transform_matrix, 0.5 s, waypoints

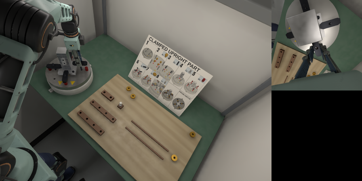R 519 288 152, 0 0 -100, 71 70 0, 26. Base. Camera 203 -291 821, 48 27 -83, 64 -76 12
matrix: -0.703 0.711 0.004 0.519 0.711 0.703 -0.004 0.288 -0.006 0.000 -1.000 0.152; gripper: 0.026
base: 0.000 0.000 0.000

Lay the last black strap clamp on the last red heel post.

matrix: -0.703 0.711 0.005 0.519 0.711 0.703 -0.003 0.287 -0.006 0.001 -1.000 0.141; gripper: 0.001
